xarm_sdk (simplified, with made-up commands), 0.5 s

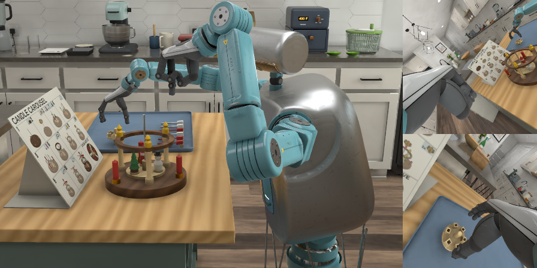R 704 -422 105, 0 0 -100, 97 -26 0, 86, tips 15 -4 125, 24 97 125, 6 97 126. L 420 316 381, 23 -11 -97, -87 41 -26, 0, tips 21 -44 80, 17 -47 124, 6 -43 74. Base. Camera 327 1444 626, 2 -96 -30, -100 -2 0
right.set_servo_cartesian([704.0, -421.8, 104.5, -179.8, 0.1, 75.0])
right.set_gripper_position(759)
right.move_thumb(15.2, -3.7, 124.6)
right.move_index(24.1, 97.4, 125.2)
right.move_middle(6.1, 96.8, 125.8)
left.set_servo_cartesian([420.4, 316.1, 380.8, -165.1, -0.2, -115.5])
left.set_gripper_position(0)
left.move_thumb(21.1, -44.1, 80.2)
left.move_index(17.4, -46.6, 124.1)
left.move_middle(6.4, -43.5, 74.3)
base.move(0.0, 0.0, 0.0)

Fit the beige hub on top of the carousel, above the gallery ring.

right.set_servo_cartesian([702.6, -420.9, 88.7, -180.0, 0.2, 75.1])
right.set_gripper_position(758)
right.move_thumb(15.3, -3.6, 124.7)
right.move_index(23.9, 97.0, 126.0)
right.move_middle(6.1, 97.0, 125.8)
left.set_servo_cartesian([420.5, 315.9, 380.6, -165.1, -0.2, -115.5])
left.move_thumb(21.7, -44.8, 81.1)
left.move_index(16.9, -47.7, 125.1)
left.move_middle(6.6, -43.3, 74.7)
